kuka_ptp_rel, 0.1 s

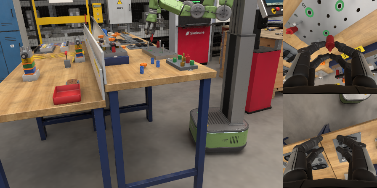R joints 26 8 86 23 107 162 -9, 511 -407 1070, 0 0 -100, 0 100 0, 36, tips 18 -26 146, 18 26 147, -18 26 147, -18 -26 147. L joints -11 8 77 29 48 -129 -54, 607 83 1031, 19 -7 -98, 37 93 0, 18, tips 18 17 146, 18 -17 146, -18 -6 142, -18 6 142. Torso joints 745. Base. Camera 666 1796 1225, 1 -93 -37, -100 0 -4

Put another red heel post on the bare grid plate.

R: GRIP(35.4)
L: PTP_REL {A1 -2.37, A2 4.64, A3 -3.62, A4 -2.09, A5 -1.63, A6 1.81, A7 1.08}
L: GRIP(3.3)
